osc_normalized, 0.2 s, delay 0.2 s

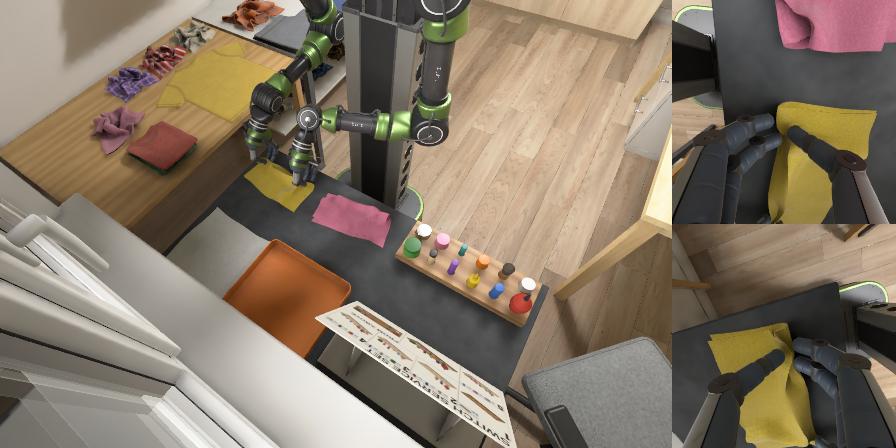R 291 -237 29, 1 0 -100, -98 20 -1, 8, tips 0 -8 144, 12 18 146, -12 17 146. L 292 -57 28, 0 0 -100, 100 -1 0, 9, tips 0 12 144, 12 -19 145, -12 -9 146. Base. Camera 831 509 1000, -40 -34 -85, -56 83 -7

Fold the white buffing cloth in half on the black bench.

[0.002, -0.002, -0.002, 0.000, 0.000, 0.014, 0.33, 0.000, 0.000, 0.000, 0.000, 0.000, 0.000, 0.000, 0.000, 0.000, 0.000, 0.000, 0.000, 0.000, 0.000, 0.000, 0.34, 0.000, 0.000, 0.000, 0.000, 0.000, 0.000, 0.000, 0.000, 0.000, 0.000, 0.000, 0.000]
